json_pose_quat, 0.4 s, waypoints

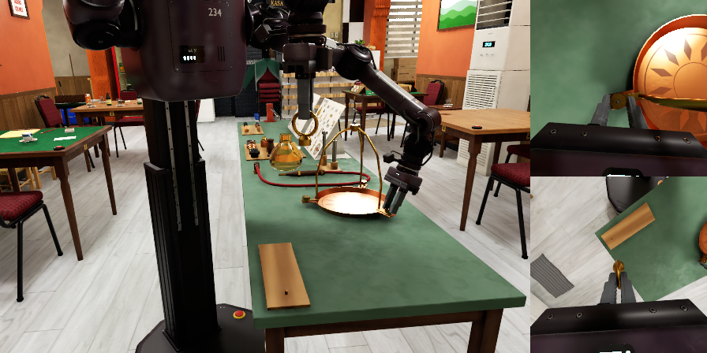R 456 32 395, 0 0 -100, -47 88 0, 6. L 355 494 40, -14 -35 -93, -93 37 0, 28. Base. Camera 955 -446 492, -76 58 -31, 61 79 -3
{"right": {"position": [0.456, 0.032, 0.395], "rotation": [0.002, 0.243, -0.970, 0.001], "gripper": 0.006}, "left": {"position": [0.355, 0.494, 0.040], "rotation": [0.159, 0.551, -0.812, 0.109], "gripper": 0.028}, "base": [0.000, 0.000, 0.000]}

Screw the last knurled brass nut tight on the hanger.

{"right": {"position": [0.458, 0.031, 0.394], "gripper": 0.000}, "left": {"position": [0.358, 0.491, 0.039], "rotation": [0.180, 0.294, -0.937, 0.056], "gripper": 0.000}}
